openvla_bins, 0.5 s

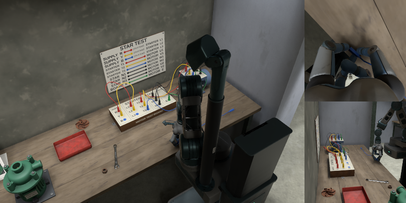R 166 233 1536, 0 77 64, 80 -39 46, 0, tips 0 -37 158, 19 0 159, 0 -24 98, -7 0 152. Base. Camera 2006, -7 -74 -67

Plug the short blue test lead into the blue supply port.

127 119 120 127 128 128 0 128 127 129 127 128 127 128 128 128 130 128 127 128 128 128
